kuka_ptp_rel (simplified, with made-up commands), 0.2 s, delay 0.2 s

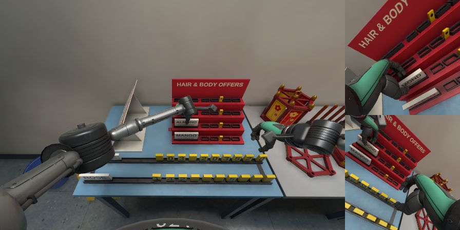R joints 45 94 -72 130 39 -42 61, 378 -329 206, 1 0 -100, 100 0 1, 35, tips 15 22 124, 23 72 125, 6 72 125, -10 40 66, -21 39 60. L joints 57 1 -77 57 20 -61 66, 576 -74 128, 4 0 -100, -100 2 -4, 33, tips 15 -25 124, 24 -71 126, 7 -74 126, -10 -41 63, -22 -40 58. Torso joints 427. Base. Head 0 46. Camera 81 -1 668, 70 0 -72, 0 -100 0

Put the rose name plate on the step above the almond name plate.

R: PTP_REL {A1 0.07, A2 -0.10, A3 0.09, A4 -0.01, A5 0.16, A6 -0.18, A7 -0.12}
L: PTP_REL {A1 -1.27, A2 7.51, A3 -1.27, A4 10.78, A5 0.51, A6 -2.30, A7 2.63}
L: GRIP(29.9)
L: SET_index({index_x 0.0, index_y 0.9, index_z -1.0})
L: SET_middle({middle_x -0.9, middle_y 9.1, middle_z -1.9})
L: SET_little({little_x 0.5, little_y 0.5, little_z 1.0})
SET_base({forward 0.3, left 0.0, turn_left 0.00})
